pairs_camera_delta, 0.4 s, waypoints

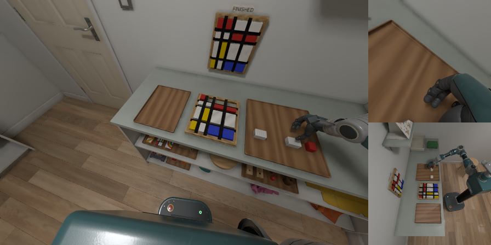R 516 45 560, 0 58 81, 32 -77 55, 46, tips 15 17 124, 24 77 125, 7 77 125, -10 40 66, -21 39 60. Base. Camera 552, 0 -58 -81

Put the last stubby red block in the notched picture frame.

position x=+63 y=+37 z=-22 rotation rx=-0.1 ry=+0.1 rz=+0.0 grip=+1 thumb thumb_x=+0 thumb_y=+0 thumb_z=+0 index index_x=+0 index_y=+0 index_z=+0 middle middle_x=+0 middle_y=+0 middle_z=+0 ring ring_x=+0 ring_y=+0 ring_z=-1 little little_x=+0 little_y=+1 little_z=+0
